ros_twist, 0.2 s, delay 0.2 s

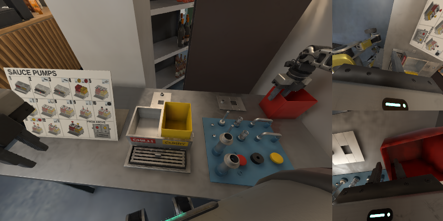R 377 -664 861, 0 0 -100, -30 -95 0, 34. L 280 200 1032, 0 0 -100, 92 -38 0, 22. Base. Head -17 49. Camera 115 -23 1268, 63 -19 -75, -29 -96 0

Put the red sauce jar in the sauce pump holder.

right_twist: {linear: {x: 0.000, y: 0.001, z: 0.003}, angular: {x: 0.00, y: 0.00, z: 0.01}}
right_gripper: {position: 0.000}
left_twist: {linear: {x: 0.000, y: 0.000, z: 0.000}, angular: {x: 0.00, y: 0.00, z: 0.00}}
left_gripper: {position: 0.022}
cmd_vel: {linear: {x: 0.000, y: 0.000}, angular: {z: 0.00}}
head: {pan: 0.00, tilt: 0.00}
